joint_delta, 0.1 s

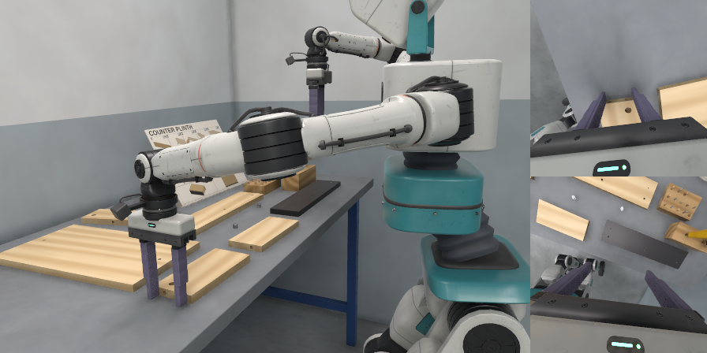R joints -8 114 30 113 -60 99 -147, 343 -375 286, 0 0 -100, 0 -100 0, 128. L joints 84 43 -97 76 -91 78 -71, 545 299 14, 0 0 -100, 97 -24 0, 60. Torso joints 316. Base. Camera 146 1007 420, 25 -94 -21, -97 -25 -3

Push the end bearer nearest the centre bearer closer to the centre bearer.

L500491500526496501534500 B500500500
